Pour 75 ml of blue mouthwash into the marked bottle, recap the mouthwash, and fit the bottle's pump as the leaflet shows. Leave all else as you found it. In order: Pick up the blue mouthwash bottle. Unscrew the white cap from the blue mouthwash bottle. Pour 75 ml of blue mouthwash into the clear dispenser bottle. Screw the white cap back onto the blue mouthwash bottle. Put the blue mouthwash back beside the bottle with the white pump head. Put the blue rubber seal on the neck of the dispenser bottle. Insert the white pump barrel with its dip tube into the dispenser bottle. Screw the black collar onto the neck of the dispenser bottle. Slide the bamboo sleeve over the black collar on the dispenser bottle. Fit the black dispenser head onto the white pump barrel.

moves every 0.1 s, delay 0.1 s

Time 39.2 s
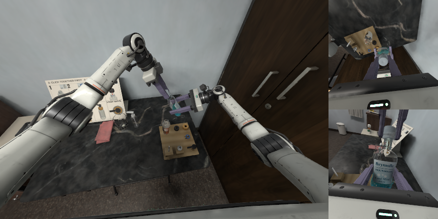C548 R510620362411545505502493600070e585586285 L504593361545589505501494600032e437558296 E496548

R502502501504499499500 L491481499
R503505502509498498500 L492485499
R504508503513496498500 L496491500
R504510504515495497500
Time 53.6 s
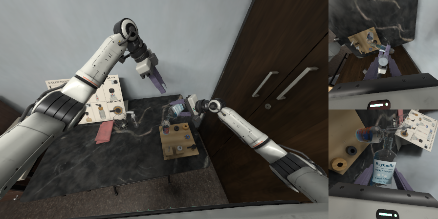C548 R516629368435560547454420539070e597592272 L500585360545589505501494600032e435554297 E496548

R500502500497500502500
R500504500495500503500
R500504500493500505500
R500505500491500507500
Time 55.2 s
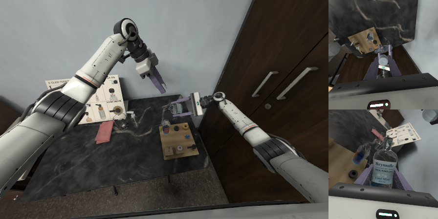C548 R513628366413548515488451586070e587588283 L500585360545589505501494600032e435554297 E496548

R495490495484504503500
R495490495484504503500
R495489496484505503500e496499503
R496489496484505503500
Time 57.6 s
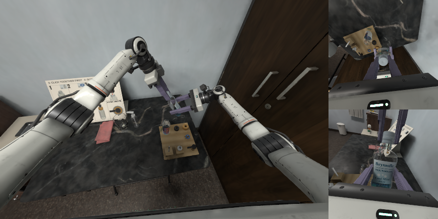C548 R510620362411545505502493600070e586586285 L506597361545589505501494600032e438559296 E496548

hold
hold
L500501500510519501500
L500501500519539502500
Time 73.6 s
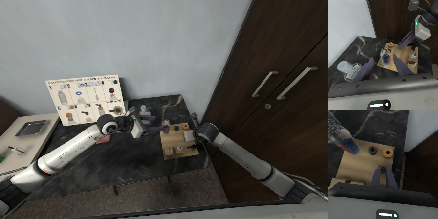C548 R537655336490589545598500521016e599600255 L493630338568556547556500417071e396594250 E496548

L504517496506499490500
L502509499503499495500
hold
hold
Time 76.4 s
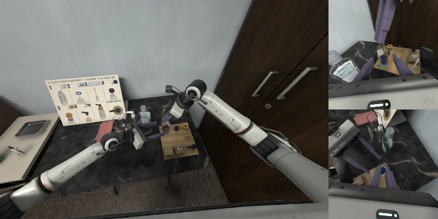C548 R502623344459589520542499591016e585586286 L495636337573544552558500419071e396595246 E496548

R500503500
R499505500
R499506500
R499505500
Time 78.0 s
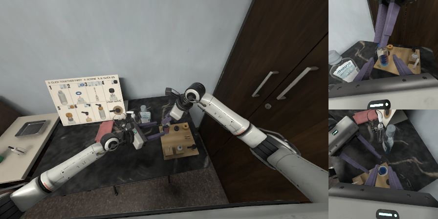C548 R502625344459589519542500591034e585587285 L494636337573544552558500419071e396595246 E496548

R508486483500491494500 L502501501
R512487479500487492500 L509505506
R515491475499485490500 L516510512
R517495474499484490500 L521514516
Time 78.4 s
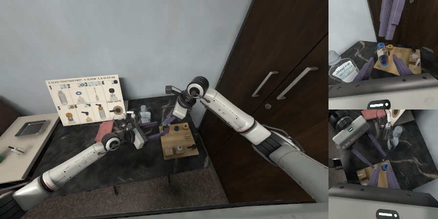C548 R506619337464592514529497596024e587584287 L496637338573544552558500419071e398596247 E496548

R516498472499484490500 L523514517
R516502473499484490500 L522513515
R516506475499484490500e508491503 L518511513
R515512477498485490500e509489504 L512508510
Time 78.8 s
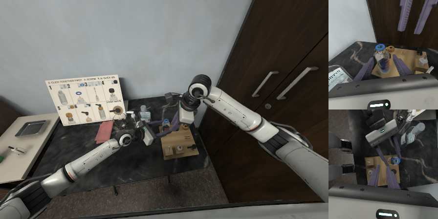C548 R513618325476597507505494600024e590580288 L506643345573544552558500419071e408599254 E496548

R513517480499485490500 L508505506500500500469
R512521482499484490500 L504503503
R511522483499485491500
R509520486499487492500e500497501
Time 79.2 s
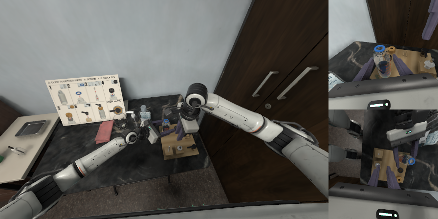C548 R519625316491600501481497598024e593577289 L510645348573544552558500418071e412600257 E496548

R508516489499490493500e501492504
R504509495500494496500e501493504
hold
R500500500
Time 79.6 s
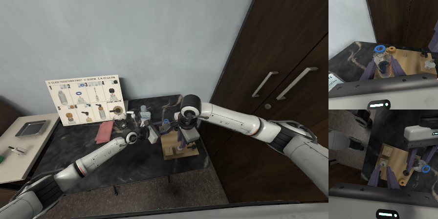C548 R522632312500600500466500594024e593576290 L510646348573544552558500419047e413600257 E496548

hold
hold
hold
R500509500500500500497
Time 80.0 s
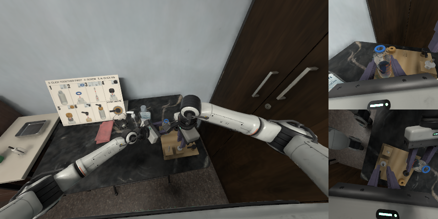C548 R522632312500600500465500594024e593576290 L510646348573544552558500419047e412600257 E496548

R500518500
R500524500
R500525501
R500522500
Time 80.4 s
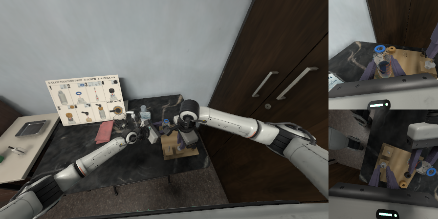C548 R522639312500600500465500594021e593578288 L510646348573544552558500419047e412600257 E496548

R500515500
R500508500
hold
hold
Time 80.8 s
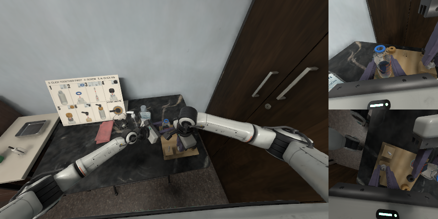C548 R522646312500600500465500594021e593580287 L510646348573544552558500419047e412600257 E496548

R500500500500500500479
hold
hold
hold
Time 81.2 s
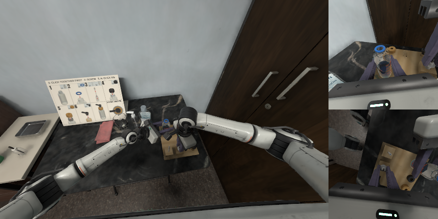C548 R522646312500600500465500594021e593580286 L510646348573544552558500419047e412600257 E496548

R500500500
hold
hold
hold
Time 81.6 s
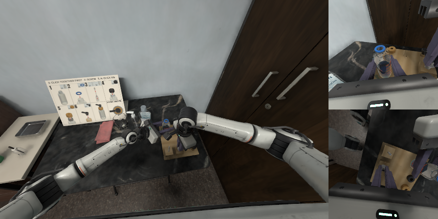C548 R522646312500600500465500594012e593580287 L510646348573544552558500419047e412600257 E496548

R500491500
R500481500
R498471500
R496464500
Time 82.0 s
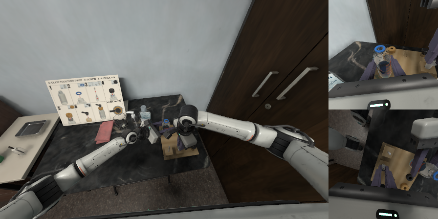C548 R522641312500600500465500594012e593578288 L510646348573544552558500419047e412600257 E496548

R489461498499500500500e491483516
R481463497e486474522
R475472496e481474522
R473483495e478480518
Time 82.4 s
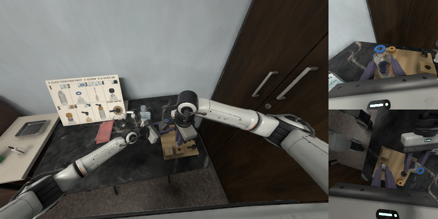C548 R517626311500600500465500594012e589571294 L510645348573544552558500419047e412600257 E496548

R478494496e482487512
R485500498e489492507
R492502499
hold
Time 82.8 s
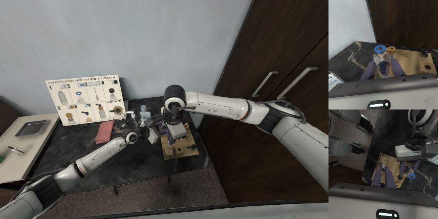C548 R508622309500600499465501594012e582564300 L510645348573544552558500419047e413600257 E496548

hold
hold
R500502500
R500505500
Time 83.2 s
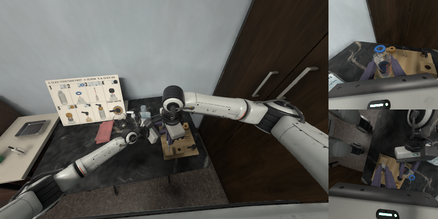C548 R507622309500600499465501594012e581564300 L510645348573544552558500419047e412600257 E496548

R500507500
R500508500
R501509500
R501509500
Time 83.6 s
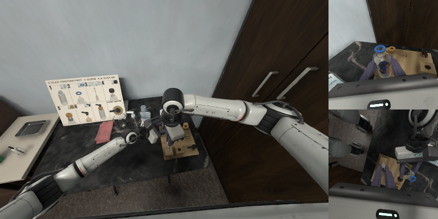C548 R507625309500600499465501594012e581565300 L510645348573544552558500419047e412600257 E496548

R501509499
R502510499
hold
hold
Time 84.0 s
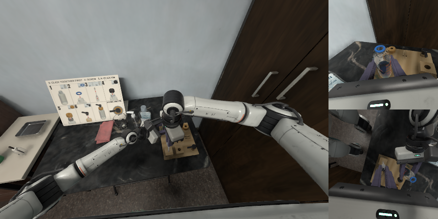C548 R507626310499600500465499594012e582566300 L510646348573544552558500419047e412600257 E496548

R502509499
hold
hold
R503511499
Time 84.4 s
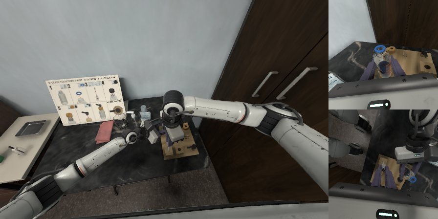C548 R507626310499600500465499594012e582566300 L510646348573544552558500419047e412600257 E496548

R503514499
R504516498
R504518498
hold
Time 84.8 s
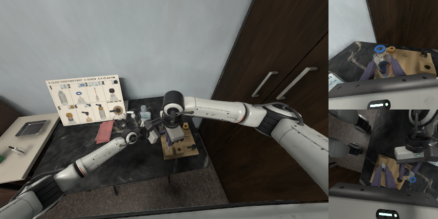C548 R507627310499600501465499594012e582566300 L510645348573544552558500419047e412600257 E496548

R504517497
hold
hold
R503507498
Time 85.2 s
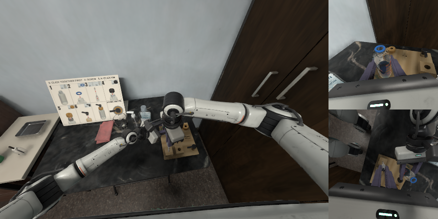C548 R507627310499600501465499594012e582567299 L510645348573544552558500419047e412600257 E496548

R502499498
R500487499
R499474501 L500500500
R499463502e498476509
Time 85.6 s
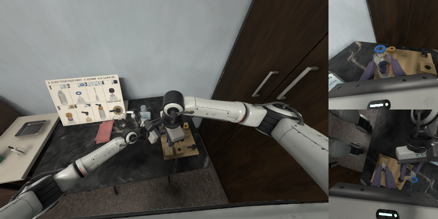C548 R507625309500600500465500594012e581565299 L510645348573544552558500419047e412600257 E496548

R499457503e500466511
R499452505500500500500e500457511
R499450507e500453509
R499455513e499456506
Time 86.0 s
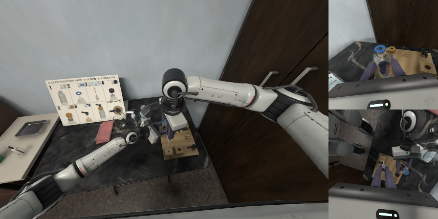C548 R507607311500600500465500594012e581552304 L510645348573544552558500419047e412600257 E496548

R498465521
R496478534
R495490543
R495500548
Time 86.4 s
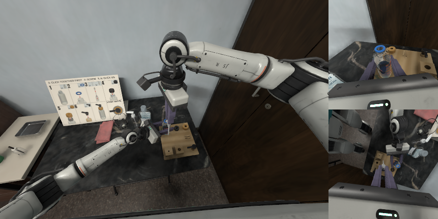C548 R506591320500600499466501594012e578538306 L510645348573544552558500419047e412600257 E496548

R495506547
R496511539
R497514529
R499511516
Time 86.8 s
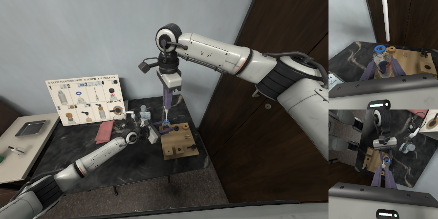C548 R504593339500600498466501594012e570537307 L510645348573544552558500419047e412600257 E496548

hold
hold
hold
hold
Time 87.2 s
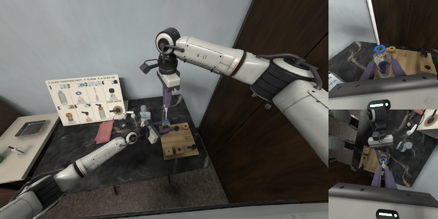C548 R504595343500600500466500594012e569538307 L510645348573544552558500419047e412600257 E496548

hold
R499506500
R499512499
R500519499
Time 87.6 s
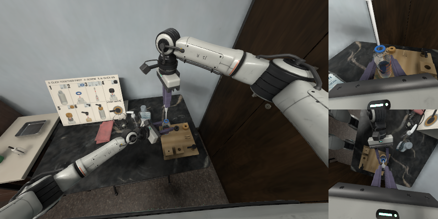C548 R503596343500600500466500594012e569538307 L510645348573544552558500419047e412600257 E496548

R501524500
R501528500
R501530500
R501528501
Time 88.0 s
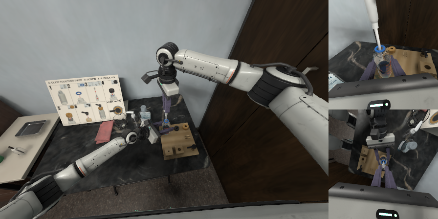C548 R503606343500600499466501594012e569543307 L510645348573544552558500419047e412600257 E496548

R500523501
R500519500
R500515500
R500512500
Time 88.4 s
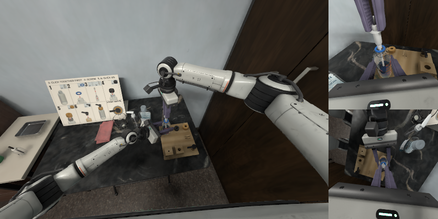C548 R504617343500600500466500594012e569548307 L510645348573544552558500419047e412600257 E496548

R500508500
R500504500
hold
hold
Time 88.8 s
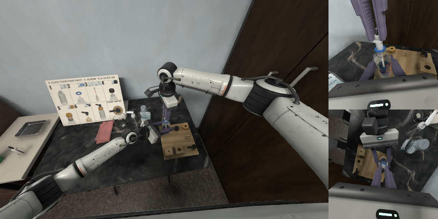C548 R504621343500600500466500594012e569550306 L510645348573544552558500419047e412600257 E496548

R500504500
R500508501
R500510501
R500510501
